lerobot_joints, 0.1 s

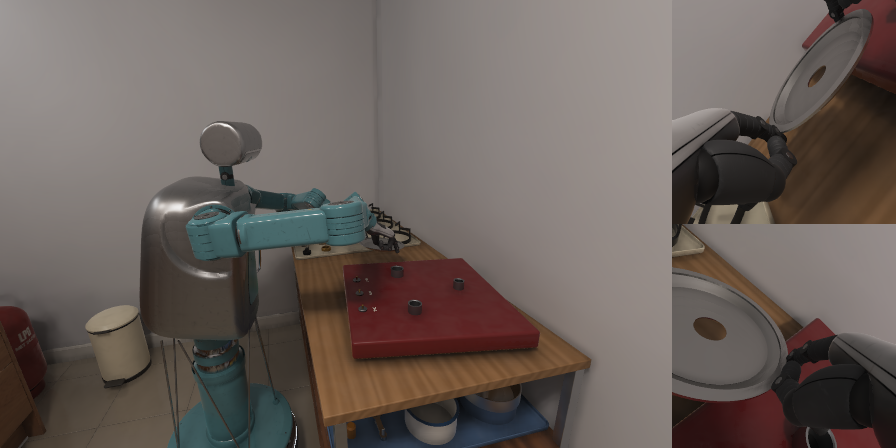R joints 109 21 -98 99 -122 70 -95, 585 -14 110, -1 10 -99, 100 6 0, 0, tips 32 78 95, 29 112 121, 5 40 64. L joints 73 52 -63 130 34 -85 58, 529 194 100, 18 8 -98, -97 16 -16, 0, tips 33 -78 95, 29 -110 122, 5 -40 64. Torso joints 194. Base. Camera 265 -962 529, 17 94 -29, 98 -19 -5
{"right_j1.pos": 108.9, "right_j2.pos": 20.6, "right_j3.pos": -98.0, "right_j4.pos": 98.5, "right_j5.pos": -122.0, "right_j6.pos": 70.3, "right_j7.pos": -95.3, "right_grip.pos": 0, "right_thumb_x.pos": 32.4, "right_thumb_y.pos": 77.8, "right_thumb_z.pos": 94.8, "right_index_x.pos": 29.0, "right_index_y.pos": 111.6, "right_index_z.pos": 121.0, "right_middle_x.pos": 5.3, "right_middle_y.pos": 39.9, "right_middle_z.pos": 64.0, "left_j1.pos": 73.5, "left_j2.pos": 51.9, "left_j3.pos": -63.2, "left_j4.pos": 130.5, "left_j5.pos": 34.4, "left_j6.pos": -85.1, "left_j7.pos": 58.4, "left_grip.pos": 0, "left_thumb_x.pos": 33.2, "left_thumb_y.pos": -78.2, "left_thumb_z.pos": 94.6, "left_index_x.pos": 29.2, "left_index_y.pos": -109.8, "left_index_z.pos": 121.6, "left_middle_x.pos": 5.2, "left_middle_y.pos": -40.4, "left_middle_z.pos": 64.0, "t1.pos": 193.7, "forward.pos": 0.0, "left.pos": 0.0, "turn_left.pos": 0.0}

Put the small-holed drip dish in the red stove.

{"right_j1.pos": 109.1, "right_j2.pos": 26.0, "right_j3.pos": -97.8, "right_j4.pos": 99.1, "right_j5.pos": -120.7, "right_j6.pos": 67.8, "right_j7.pos": -99.6, "right_grip.pos": 0, "right_thumb_x.pos": 32.3, "right_thumb_y.pos": 77.8, "right_thumb_z.pos": 94.8, "right_index_x.pos": 34.0, "right_index_y.pos": 108.7, "right_index_z.pos": 121.1, "right_middle_x.pos": 5.3, "right_middle_y.pos": 39.9, "right_middle_z.pos": 63.9, "left_j1.pos": 75.9, "left_j2.pos": 43.5, "left_j3.pos": -64.4, "left_j4.pos": 124.8, "left_j5.pos": 33.5, "left_j6.pos": -86.9, "left_j7.pos": 56.9, "left_grip.pos": 0, "left_thumb_x.pos": 33.2, "left_thumb_y.pos": -78.1, "left_thumb_z.pos": 94.5, "left_index_x.pos": 34.7, "left_index_y.pos": -114.7, "left_index_z.pos": 119.1, "left_middle_x.pos": 5.2, "left_middle_y.pos": -39.6, "left_middle_z.pos": 63.8, "t1.pos": 193.7, "forward.pos": 0.0, "left.pos": 0.1, "turn_left.pos": 0.0}
